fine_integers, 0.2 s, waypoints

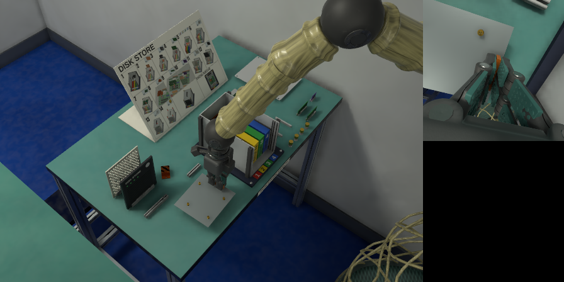R 757 -140 63, 2 -1 -100, -50 -86 0, 6. Base. Camera 699 627 1187, 6 -63 -77, -99 -10 0
75746,-13964,6280,30298,-8185,287,563,0,0,0

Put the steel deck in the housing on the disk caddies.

74672,-15214,11021,29591,-10347,582,0,4,1,1
